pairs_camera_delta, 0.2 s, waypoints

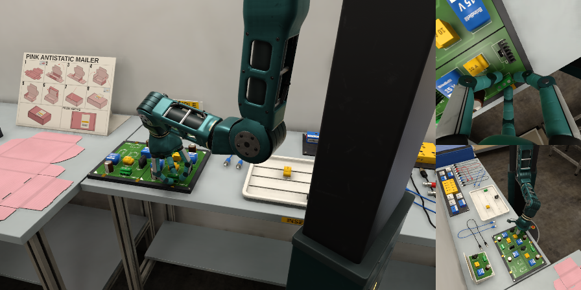R -123 90 873, 19 87 45, 29 39 -88, 23, tips 0 -21 151, 17 10 151, -16 9 151. Base. Camera 534, -1 -87 -49

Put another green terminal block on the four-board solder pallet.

position x=+0 y=-13 z=-7 grip=+3 thumb thumb_x=+0 thumb_y=-1 thumb_z=+0 index index_x=+1 index_y=+1 index_z=+0 middle middle_x=-3 middle_y=+2 middle_z=+1 | base forward=+0 left=+0 turn_left=+0.0
